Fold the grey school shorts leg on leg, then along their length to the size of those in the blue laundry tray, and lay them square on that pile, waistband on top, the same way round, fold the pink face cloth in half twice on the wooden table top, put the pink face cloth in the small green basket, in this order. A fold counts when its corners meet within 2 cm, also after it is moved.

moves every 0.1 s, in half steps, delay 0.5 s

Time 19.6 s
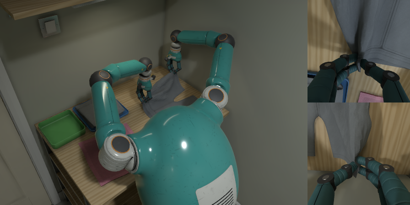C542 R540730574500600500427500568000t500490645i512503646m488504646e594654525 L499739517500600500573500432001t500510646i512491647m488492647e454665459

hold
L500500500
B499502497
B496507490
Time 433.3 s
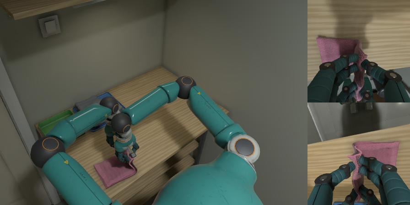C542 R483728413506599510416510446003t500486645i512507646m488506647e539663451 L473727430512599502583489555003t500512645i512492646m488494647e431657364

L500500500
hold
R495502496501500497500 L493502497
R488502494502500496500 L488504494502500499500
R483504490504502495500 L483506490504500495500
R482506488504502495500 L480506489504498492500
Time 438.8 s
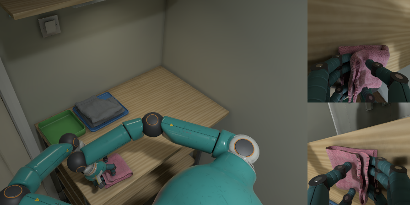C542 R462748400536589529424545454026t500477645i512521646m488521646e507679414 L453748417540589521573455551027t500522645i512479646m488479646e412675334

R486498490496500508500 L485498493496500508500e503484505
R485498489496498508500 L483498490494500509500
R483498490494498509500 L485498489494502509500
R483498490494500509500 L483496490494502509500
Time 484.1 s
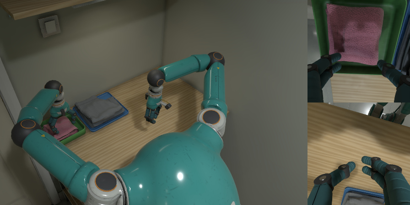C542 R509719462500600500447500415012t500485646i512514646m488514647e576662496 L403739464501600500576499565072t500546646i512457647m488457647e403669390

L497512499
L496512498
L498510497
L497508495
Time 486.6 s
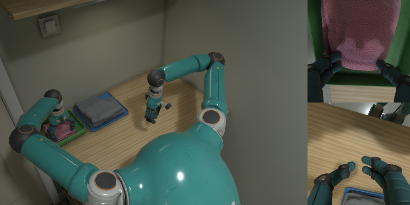C542 R509719462500600500447500415012t500485646i512514646m488514647e576662496 L400748462500600501576500565071t500545645i512457647m488457647e401673388

hold
L499514498
hold
L499516498
hold
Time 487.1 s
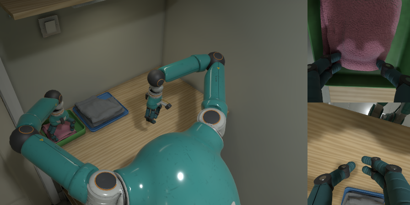C542 R510719462500600500447500415012t500485646i512514646m488514647e576662496 L400749462500600501576499565071t500544645i512456646m488456646e401674388

hold
Lt500500501m500499501
hold
Lt500501501
Lt500501500i500499501
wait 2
L499506498
L499508498496502498500
L499508498
L501504497m500499500
L501502497i500499500
L499500498
L499498498
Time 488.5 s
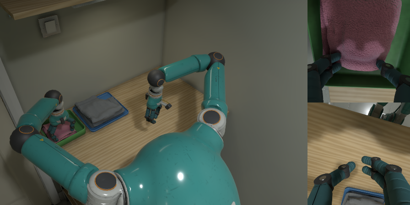C542 R510719462500600500447500415012t500485646i512514646m488514647e576662496 L400749462500600501576500565071t500545645i512456647m488456647e401674389

L500496500
L500492500
L500490500
L500486500m500501500
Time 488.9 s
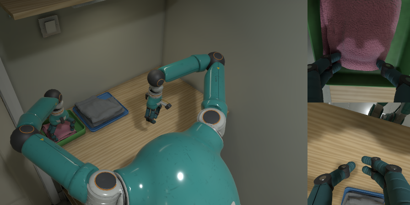C542 R509719462500600500447500415012t500485646i512514646m488514647e576662496 L400748462500600500576500565071t500545646i512456647m488456647e401673389

L500484500i500501500
L497476502i500501500
L493470505
L491468511
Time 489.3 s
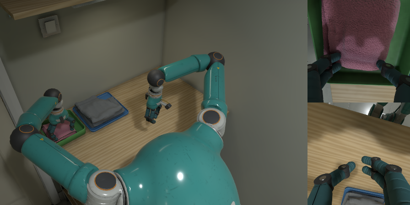C542 R509719462500600500447500415012t500485646i512514646m488514647e576662496 L400747461501600499576500565072t500545646i512456647m488456647e401673388

L491470518
L487472524
L485476525
L491486516
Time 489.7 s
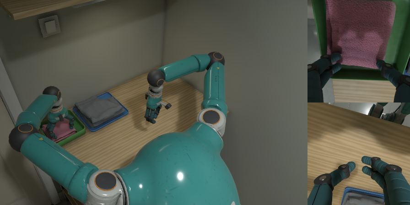C542 R509719462500600500447500415012t500485646i512514646m488514647e576662496 L399743462501600499576500565072t500545646i512456647m488457647e401671388

hold
hold
L497502507501500502500
L492502513
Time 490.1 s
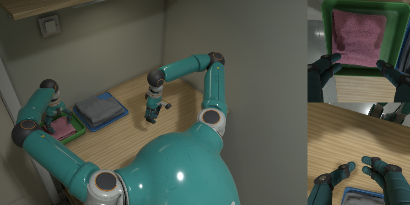C542 R509719462500600500447500415012t500485646i512514646m488514647e576662496 L397736466501600499576500565071t500545646i512456647m488457647e404669393

L488504518501500502500
L485504520502500503500
L485506525502500503500
L484508526502500503500
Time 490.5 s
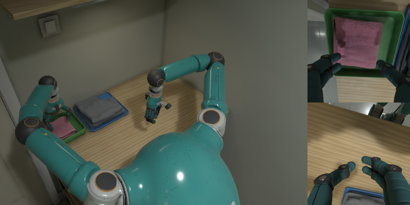C542 R509719462500600500447500415012t500485646i512514646m488514647e576662496 L396734468500600500576500565071t500545646i512456647m488457647e405669394

L484510526502500503500
L484512523504500502500
L488516518504500502500
L490520514502500503500
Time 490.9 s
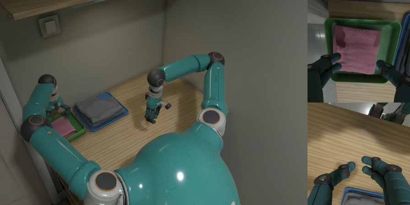C542 R509719462500600500447500415012t500485646i512514646m488514647e576662496 L393735472499600501576500565071t500545646i512456647m488457647e408671398

L492520510502500503500
L497518507
hold
hold
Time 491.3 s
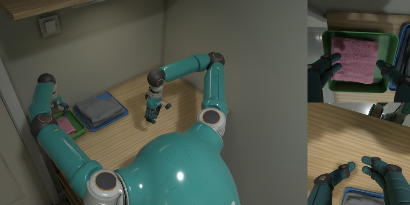C542 R509719462500600500447500415012t500485646i512514646m488514647e576662496 L390738477497600503576500565071t500545646i512456647m488457647e412675404

hold
Rt500492500i500509500m500508500 L504484495t500504500i500496500m500495500
Rt500484500i500517500m500517500 L508470490
Rt500477500i500523500m500523500 L513460486i500496500
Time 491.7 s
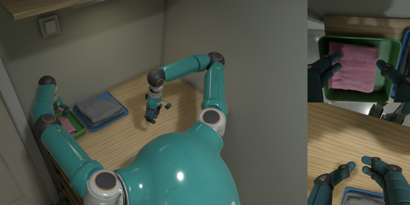C542 R509719462500600500447500415012t500485646i512514646m488514647e576662496 L389741479496600504576500565071t500545646i512456647m488457647e414677405

Rt500474500i500527500m500527500 L516458484
Rt500480500i500520500m500520500 L518454480
L522456475499500498500
L529458468
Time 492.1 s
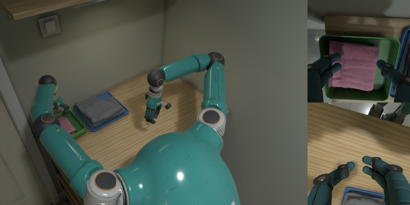C542 R509719462500600500447500415025t500478646i512521647m488520647e576662496 L389738478496600504576500565077t500547646i512454647m488454647e412675403

L535462463499500498500
L540464460499500498500e481462459
L544468455
L550474449498500497500
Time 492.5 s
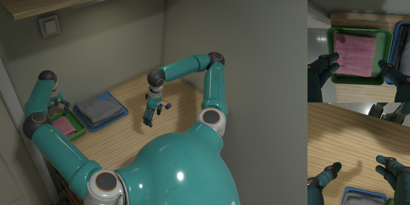C542 R509719462500600500447500415076t500452646i512546647m488546647e576662496 L393728473496600504576500565079t500549646i512452647m488452647e408668397

L553478446
L556482444
L556484444
L556488444498500497500
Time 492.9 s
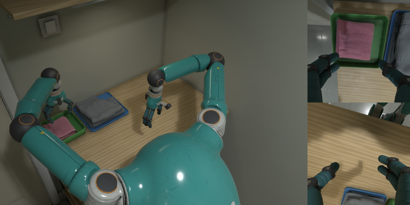C542 R509719462500600500447500415079t500451646i512547647m488547647e576662496 L402721464496600504576501565079t500549646i512452647m488452647e403660387

L556490447e496480469
L555492450
L553492451
L552494452496500498500
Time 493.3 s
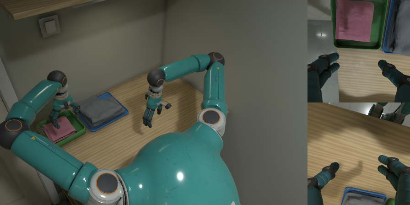C542 R509719462500600500447500415079t500451646i512547647m488547647e576662496 L414716452497600503576500565079t500549646i512452647m488452647e399655377

L549496454
L544498458499500498500
L543498460
L541498464499500498500e502488489
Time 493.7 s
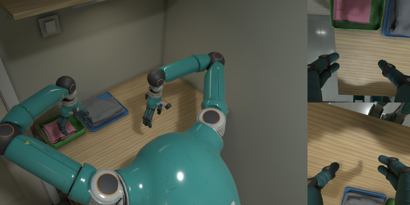C542 R509719462500600500447500415079t500451646i512547647m488547647e576662496 L426715440498600502576500565079t500549646i512452647m488452647e398651369

L536498468e504486492
L531498471499500498500
L526500477
L515500487
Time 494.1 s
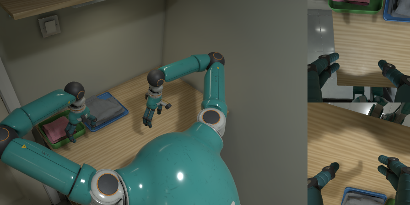C542 R509719462500600500447500415079t500451646i512547647m488547647e576662496 L436714430499600501576500565079t500549646i512452647m488452647e398650366

hold
hold
hold
hold
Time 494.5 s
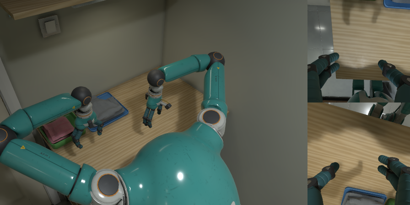C542 R509719462500600500447500415079t500451646i512547647m488547647e576662496 L443714424499600501576500565079t500549646i512452647m488452647e398648364

hold
hold
hold
hold
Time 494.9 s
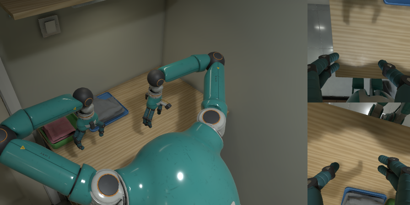C542 R509719462500600500447500415079t500451646i512547647m488547647e576662496 L444714423499600501576500565079t500549646i512452647m488452647e398648364

hold
hold
hold
hold
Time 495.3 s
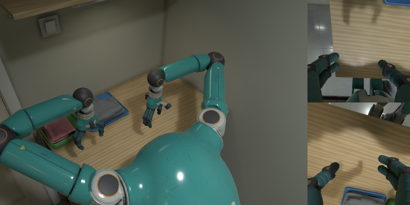C542 R509719462500600500447500415079t500451646i512547647m488547647e576662496 L444714423499600501576500565079t500549646i512452647m488452647e398648364

hold
hold
hold
hold
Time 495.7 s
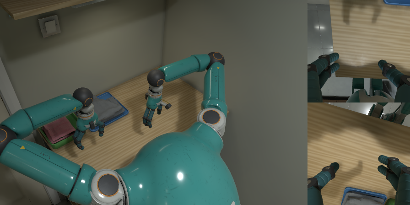C542 R509719462500600500447500415079t500451646i512547647m488547647e576662496 L444714423499600501576500565079t500549646i512452647m488452647e398648364

done
